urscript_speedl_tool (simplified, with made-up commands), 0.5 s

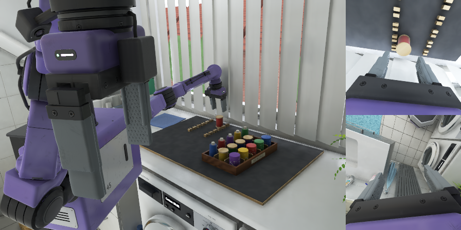R -66 128 255, 0 100 0, 32 0 95, 94. L 221 499 1484, 13 99 11, -65 0 76, 64. Base. Camera 622, -2 33 94, 100 7 0

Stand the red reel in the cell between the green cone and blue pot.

right: speedl(in_tool([0.000, 0.000, 0.000, 0.00, 0.00, 0.00]), a=5)
right: rq_move(0)
left: speedl(in_tool([0.016, -0.002, 0.099, 0.00, 0.00, 0.00]), a=5)
left: rq_move(83)
set_base([0.000, 0.000, 0.000])
